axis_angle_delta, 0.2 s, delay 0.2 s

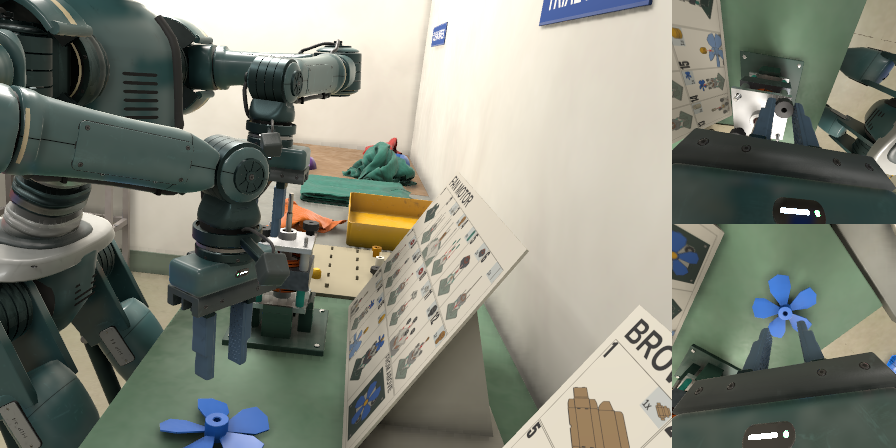R 345 -305 97, 1 1 -100, -48 -88 -1, 36. L 318 -54 175, 0 0 -100, -100 -3 0, 25. Base. Camera 520 -864 421, -11 96 -27, 98 15 11

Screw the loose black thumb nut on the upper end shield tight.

right position: 0.0 0.0 0.0
left position: 0.0 0.0 0.0; rotation: 0.10 -0.05 -0.99 0.7; gripper: 4.0
base: 0.0 0.0 0.0
